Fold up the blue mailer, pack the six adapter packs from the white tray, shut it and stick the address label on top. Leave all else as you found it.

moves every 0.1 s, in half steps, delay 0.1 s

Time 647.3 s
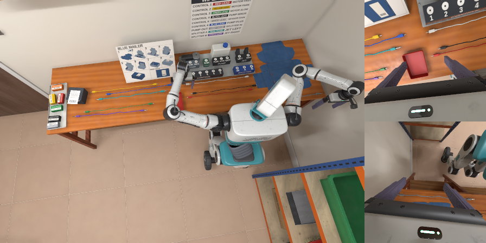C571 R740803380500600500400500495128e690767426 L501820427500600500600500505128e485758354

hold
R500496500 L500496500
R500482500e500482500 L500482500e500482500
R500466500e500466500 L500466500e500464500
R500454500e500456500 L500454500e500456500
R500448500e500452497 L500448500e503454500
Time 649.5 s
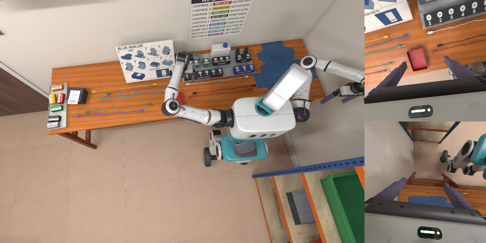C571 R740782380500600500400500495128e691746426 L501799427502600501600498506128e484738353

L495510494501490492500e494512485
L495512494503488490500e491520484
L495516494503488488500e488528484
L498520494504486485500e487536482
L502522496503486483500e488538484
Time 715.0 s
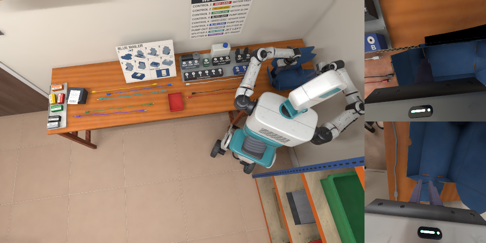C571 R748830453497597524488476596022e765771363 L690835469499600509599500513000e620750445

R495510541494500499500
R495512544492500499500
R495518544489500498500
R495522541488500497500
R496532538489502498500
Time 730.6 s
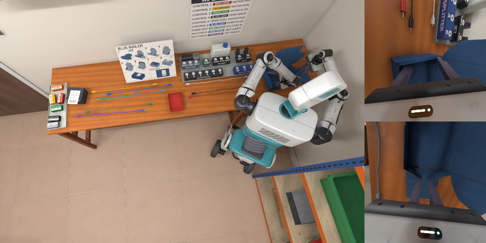C571 R739833469497599514477486596022e744770385 L676840460477578558469437571079e629751441

R507564502
R504574502500500500500
R500566503492500499500
R496550501482500496500
R494536499
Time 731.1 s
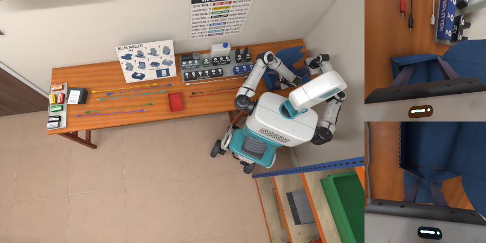C571 R741847470497599513477487597040e741777387 L676840460476578558469437571079e629751441

R497526500496500498500
R503526500
R503534500
R503536500
hold
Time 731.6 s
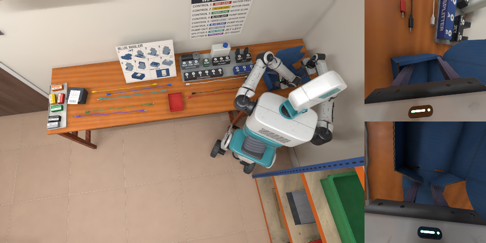C571 R740851470499600507477493597040e732778392 L676840460477578558469437571079e629751441

hold
L498510501491484519504
L498504504491468539500
L494500502491466531500
L489498498493472510500
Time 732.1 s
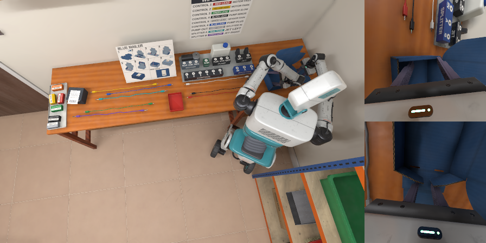C571 R740851470499600506477494597040e731778392 L676840461459574553470434569078e638756436

L487502499497482500500
L487504499498494501500
L487506499498502504500
L487506499498506504500
L486506501
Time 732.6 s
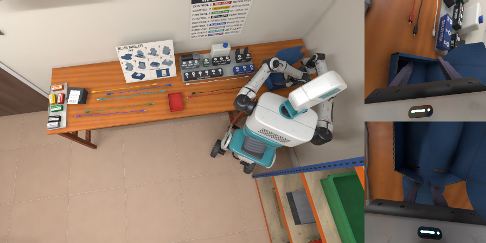C571 R740851470499600506477494597040e731778392 L675839460451574546462434565084e640758435

hold
hold
hold
L491512501
L494516502496504508500
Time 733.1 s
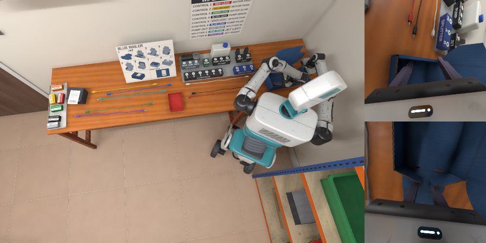C571 R740851470499600506477494597040e731778392 L674839460452574547463434565084e639758436

L494520502496506508500
L494522502
L494524502
L496530501
L497532502
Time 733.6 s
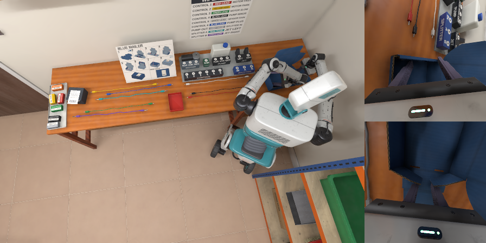C571 R740851470499600506477494597039e731778392 L674841460450572549466432565085e641760434

L498532501
L498532501489500498500
hold
hold
hold
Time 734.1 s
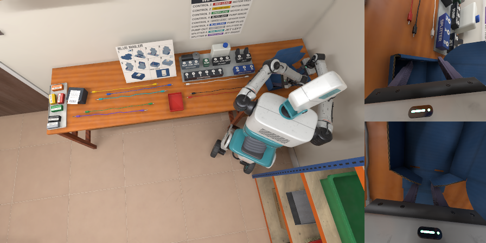C571 R740851470499600507477493597039e731778392 L674841460449570550466430563085e642761434

hold
L497532500488502497497
hold
hold
hold
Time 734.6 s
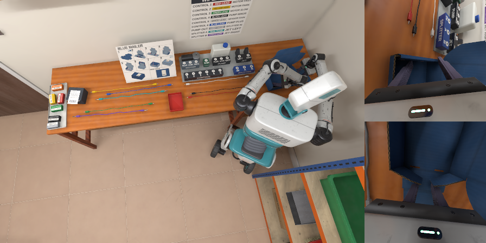C571 R740851470499600507477493597039e731778392 L674841460449570550466430563085e642761434

hold
hold
L497534500485500496500
L497538500484500495500
L497540500
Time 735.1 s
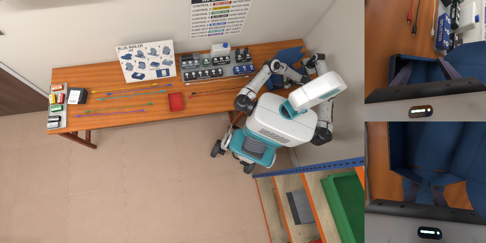C571 R740851470499600507477493597039e731778392 L674841460449570550466430563085e642761434

L498542501484498495500
hold
hold
hold
L494542499484506495500
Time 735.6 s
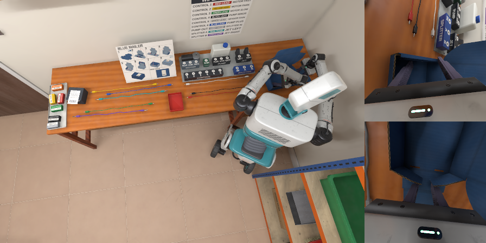C571 R740851470499600507477493597039e731778392 L675841460448570549466430563085e643761433

L494542499484512495500
L494542499484510495500
L494542499482508496500
hold
L494542499483508497500
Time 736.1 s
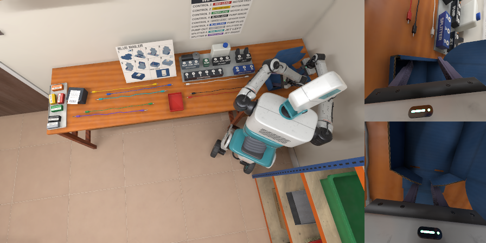C571 R740851470499600507477493597039e731778392 L674841460451571551467431564084e641760434

hold
hold
hold
hold
hold
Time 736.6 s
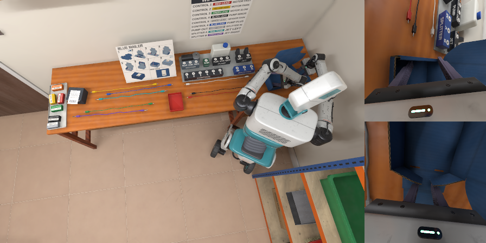C571 R740851470499600507477493597039e731778392 L674841460452571552467431564084e641760435

L497530500484496499500
L500518500486486498500
L504508502488486497500
L506498501489492498500
L506492501
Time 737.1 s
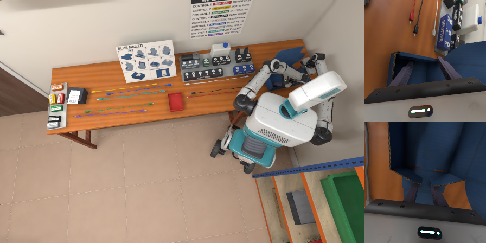C571 R740851470499600506477494597040e731778392 L675841460447572545462433563082e642761434

L507494502495500496500
hold
hold
R502504503500500500500 L502502503
hold
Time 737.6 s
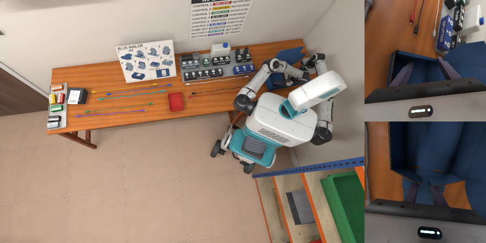C571 R740851470499600506477494597040e731778392 L675839460448574543460435565082e641760434

hold
hold
hold
L510482503501500502503
L520460503
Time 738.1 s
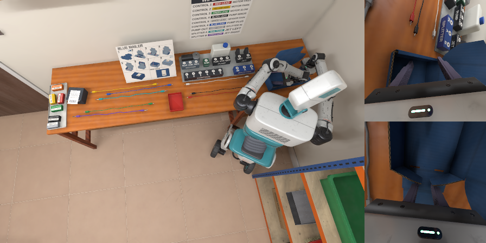C571 R740851470499600505477495597040e731778392 L676839461448574542461435565082e642759434

L526442506500500500500
L524438502500496493460
L505462484501476464460
L487492462502456432460
L480504455501446417460
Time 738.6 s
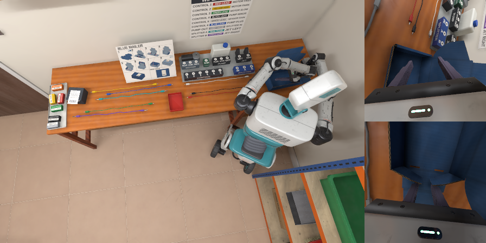C571 R740851470499600506477494597040e731778392 L680826459458582538442443558085e632749438

L481504454500442418460
L488516467498432440500
L491528481492424462500
L493536490489422471500
L492538493489426475500
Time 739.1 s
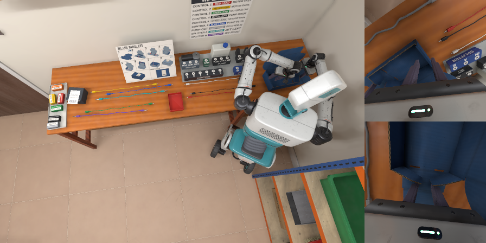C571 R740851470499600505477494597040e731778392 L676830450492597523401491505040e608749448

L495558496492454486500
L499576498e503532508
L500570500
L500550500500500500460
L500528500
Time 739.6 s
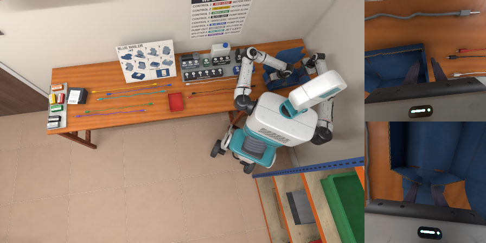C571 R740851470499600505477494597040e731778392 L675844449495598517403499478040e607755450

hold
hold
hold
hold
L498502501
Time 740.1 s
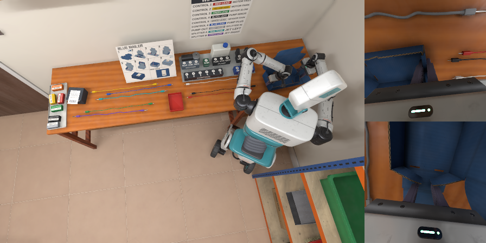C571 R740851470499600505477494597040e731778392 L675848449496598517403500478009e608757450

L498502501500500500500
hold
hold
R501488502504500502500
R497472500507502502500
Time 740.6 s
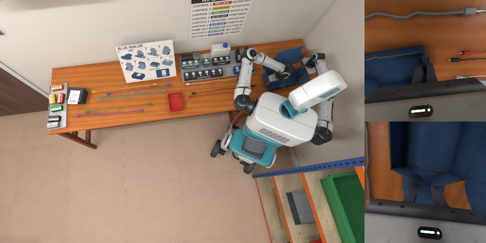C571 R740851470499600505477494597040e731778392 L675848449496598517402500478009e607757450

R480464497
R464470492
R464482492
R472494493
R476500495
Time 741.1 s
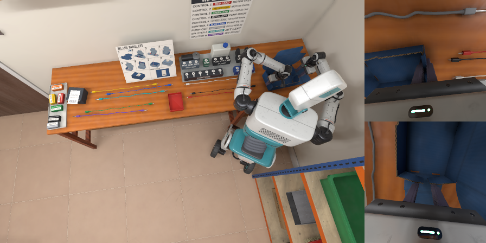C571 R734844469498600509478491597040e740775388 L675848450496598517403500478009e607757450

R479502495
R488502497
R500500500 L498502501500502500500
R531490505 L491502504500506500500
R558478507501506502500 L480502510500512500500
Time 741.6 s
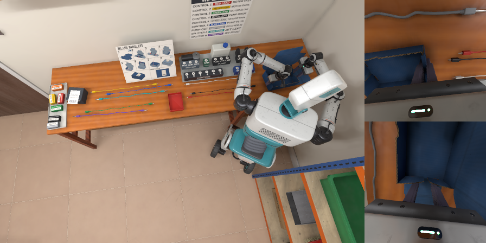C571 R730844468498600508478491597040e740775387 L675848450496598517402500478009e607757450

R561464492501536504500 L471502514500516500500
R549454472502566506500 L467500516500520500500
R527460456501582509500 L467500516501520502500
R510478446500586510540 L466500518501520502500
R498488440497588510500 L467500519498522501500
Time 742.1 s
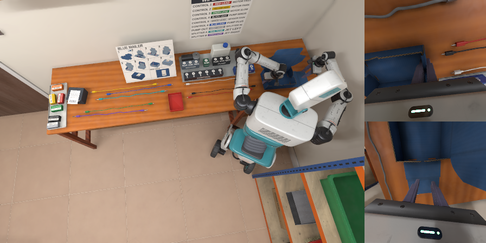C571 R743834461497599511528490595040e753771378 L667848454499598518400500495009e595757451

R492494439495590511500 L467500519500522500500
R489500444497592512500 L470502517501520502500
R487506452497592512500 L472500516501520502500
R486512458497590510500 L476500515500518500500
R486516461497588510500 L479502513500514500500
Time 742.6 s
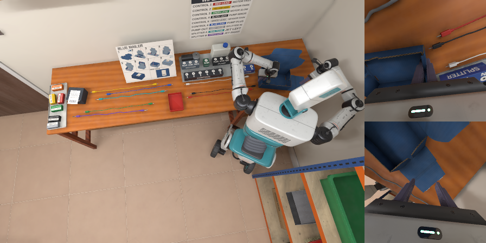C571 R741833448497599512588497548080e762772367 L659848458502598518401500514009e586757451

R490520463497586512500 L489504508
R494524468497578512500 L497506502
R499530481496548508500 L500510500
R504534495495516504500 L500512500
R507538500494502502500 L500512500500500500500
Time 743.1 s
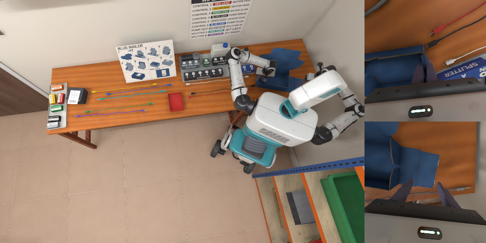C571 R739840439496599511598506479080e767776361 L656848460503598517402500520009e583757451

R504536499
R503520500
hold
R501502502
hold
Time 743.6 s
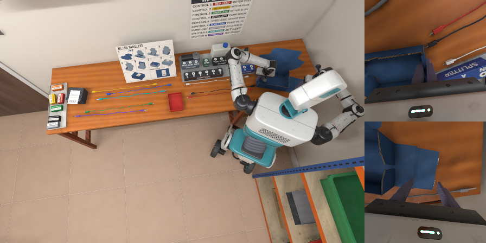C571 R740846438496599509598506479080e766778361 L656848460503598517402500520009e583758451

hold
hold
hold
R500500503
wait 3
R501512504497498500500
R499524508
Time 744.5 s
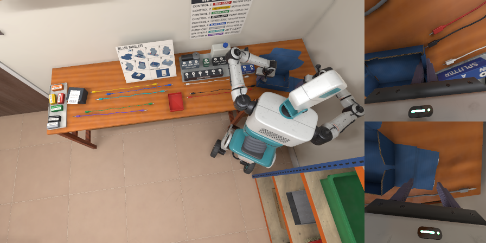C571 R740846439496600509598506479080e766778362 L656848460503598517402500520009e583758451

R496530505
R495524504
R490514503
R485506503
R482504503
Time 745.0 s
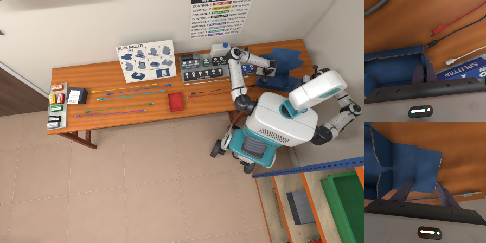C571 R738851440496600508598505480081e764780364 L656848460503598517402500520009e583758451

R482502503
R482500503
R485496503
R485490503 L503512500
R485482503
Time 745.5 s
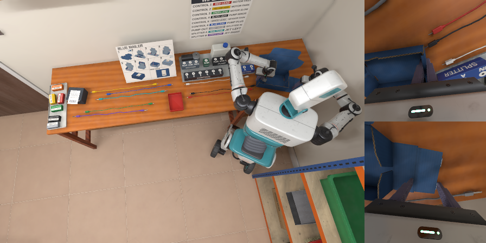C571 R738851440498600507598504479082e764780364 L656848460503598518402499520009e583757451

R482472506
R480464507
R473462507
R469464508
R463468510
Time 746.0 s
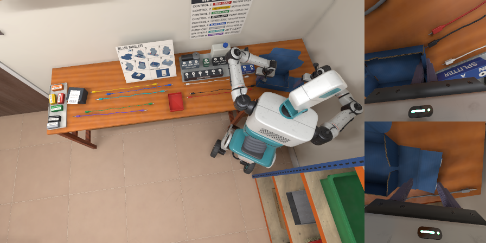C571 R736844440498600507598504479082e764777365 L656848460503598518402499520009e583758451

R466476508
R496500501
R531524495
R540542493
R531550495
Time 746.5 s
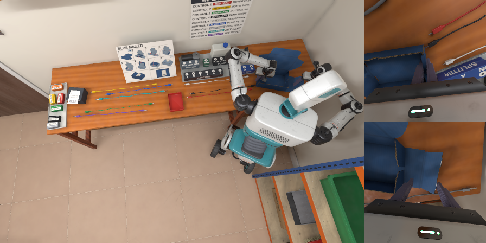C571 R736842440496600508598505480080e764777364 L656848460503598518402499520009e583758451

R515546497
R500536500
R492520503
R486506505
R484486505500500507500
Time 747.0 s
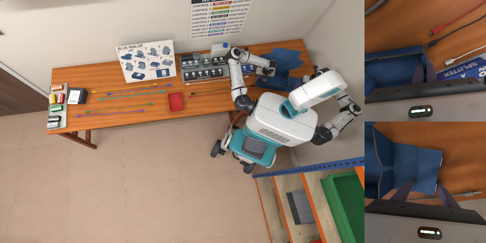C571 R738851440496600508598506480080e764781364 L656848460503598518402499520009e583757451

R479470505503500515500
R473464507504500519500
R469462508504500519500
R464462509504500522500
R464466509504500522500
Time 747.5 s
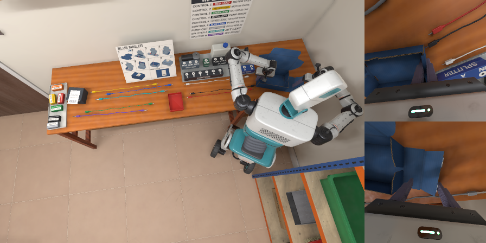C571 R733843441485598510596517480081e765779362 L656848460503598518402499520009e583758451

R476480505503500515500
hold
hold
hold
R482512506497500492500
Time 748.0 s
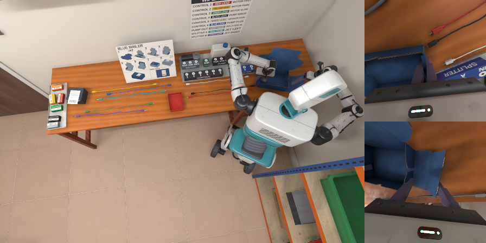C571 R728838442475596513594527480080e766780361 L656848460503598518402499520009e583758451

R464526509494500482500
R464540509495498479500e474492539
R473548507497498482500e478500531 Le506500501
R479554505499500488500
R488538504500500493500
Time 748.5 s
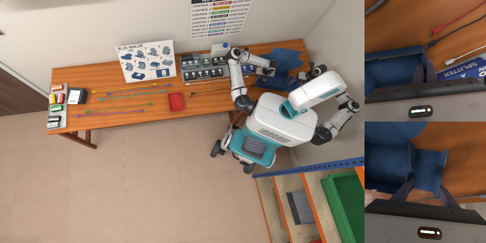C571 R721847443489599509597513480080e760780370 L656848460503598518402499520009e583757451

R491518501
R492498503500500500500
R490476503500500503500
R484458505502500506500
R476450508503500510500
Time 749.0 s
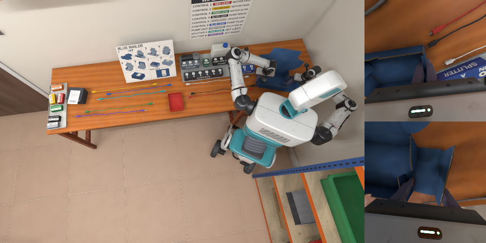C571 R720847444491599509597511480081e759779371 L656848460503598518402499520009e583757451

R467448509503500515500
R460452510504498519500
R455460510504498522500
R451478511503500518500
R448494513
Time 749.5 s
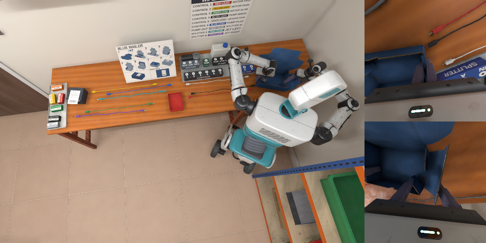C571 R712836445479597511595523480080e760777371 L656848460503598518402499520009e583757451

R449508512499500498500
R465512510500500493500
R510498500501500494500
R553478491499500498500
R571452488499500498500
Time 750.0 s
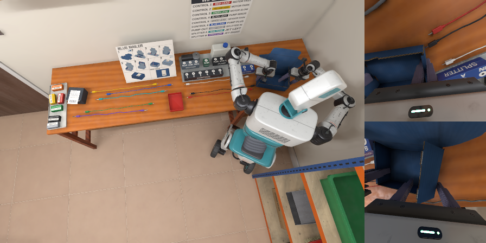C571 R704836447480597511595522480080e756777375 L656848460503598518402499520009e583757451

R566432489
R553420491499500498500
R538420494499500498500
R520450497
R507484500
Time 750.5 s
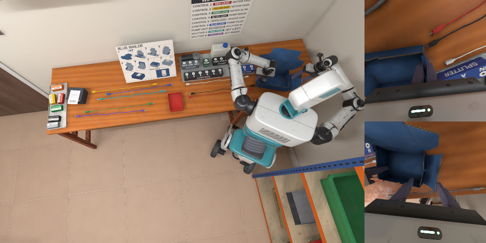C571 R720816444481597512596521480080e761767369 L656848460503598518402500520009e583757451

hold
hold
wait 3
R501504502
hold
hold
